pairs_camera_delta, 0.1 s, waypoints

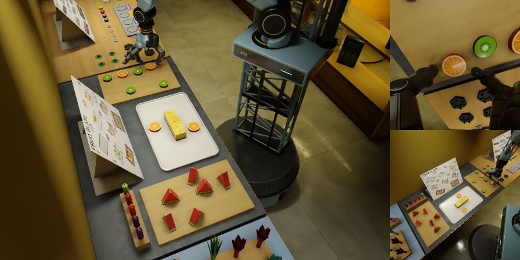R -239 -362 1749, -2 66 75, -100 -2 -1, 65, tips 0 -45 176, 30 125 157, 0 43 178, -30 125 157. Base. Camera 1129, 0 -66 -75

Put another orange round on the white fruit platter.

position x=+1 y=+11 z=+11 grip=-10 thumb thumb_x=+0 thumb_y=+5 thumb_z=+0 index index_x=+0 index_y=+0 index_z=+1 middle middle_x=+0 middle_y=-5 middle_z=+0 ring ring_x=+0 ring_y=+0 ring_z=+1 | base forward=+1 left=+0 turn_left=+0.0
